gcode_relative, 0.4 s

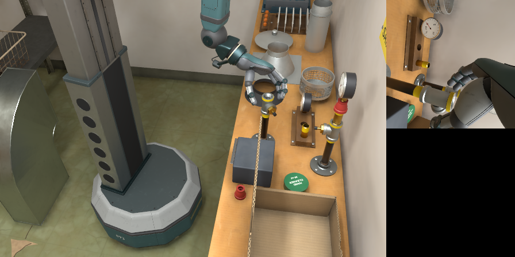R 590 -99 181, 47 -61 -64, 79 61 1, 64, tips 15 7 124, 21 86 125, 4 87 126. Base. Camera 757 -920 862, -32 64 -70, 91 40 -5

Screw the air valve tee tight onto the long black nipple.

G91 G1 X19.6 Y-16.6 Z11.7 A6.6 B5.1 C-5.2 S64.6
